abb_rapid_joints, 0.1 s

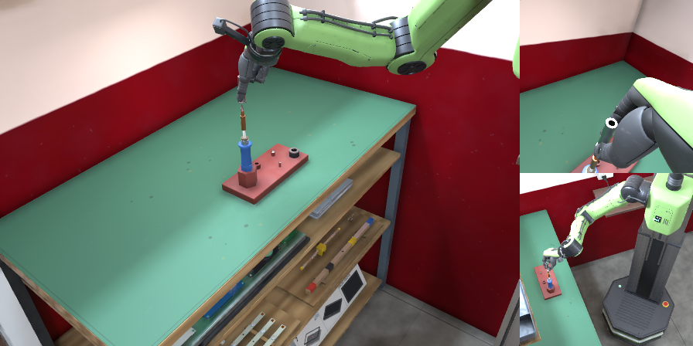R joints 3 41 115 -111 111, 431 -452 252, 33 -9 -94, -25 -97 0, 2, tips 15 34 124, 16 59 126, 6 44 66, -10 42 59. Torso joints 856. Base. Camera 469 439 680, -6 -81 -58, -99 11 -5
MoveAbsJ [3.3,40.8,115.1,-111.1,111.4], vmax, fine, tool0;
g_MoveTo 2.3;
Set_thumb [15.0,34.4,124.3];
Set_index [15.6,59.2,125.9];
Set_middle [6.4,44.2,66.0];
Set_ring [-10.2,41.8,58.7];
Set_torso [856.1];
Set_base [0.0,0.0,0.0];

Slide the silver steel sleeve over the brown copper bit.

MoveAbsJ [3.0,40.8,115.4,-110.6,111.0], vmax, fine, tool0;
g_MoveTo 0.0;
Set_thumb [15.4,39.1,123.2];
Set_index [16.1,54.1,124.5];
Set_middle [6.4,44.2,67.5];
Set_ring [-10.2,41.8,58.9];
Set_base [0.1,0.0,0.0];
